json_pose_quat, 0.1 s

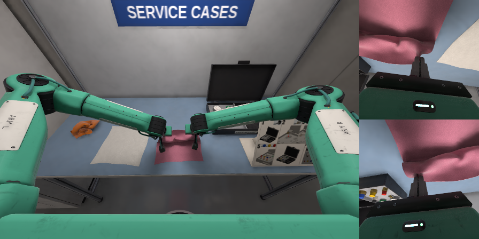R 571 -83 102, 46 0 -89, -2 100 -1, 2. L 557 97 103, 47 1 -88, -2 100 0, 2. Base. Head 0 46. Camera 137 0 663, 69 0 -72, 0 -100 0
{"right": {"position": [0.571, -0.083, 0.102], "rotation": [0.239, -0.009, 0.971, -0.003], "gripper": 0.002}, "left": {"position": [0.557, 0.097, 0.103], "rotation": [0.241, -0.010, 0.970, 0.001], "gripper": 0.002}, "base": [0.000, 0.000, 0.000], "head": [0.002, 0.799]}

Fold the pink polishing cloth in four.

{"right": {"position": [0.550, -0.084, 0.099], "rotation": [0.271, -0.009, 0.963, -0.003], "gripper": 0.000}, "left": {"position": [0.535, 0.097, 0.099], "rotation": [0.272, -0.009, 0.962, 0.004], "gripper": 0.000}}
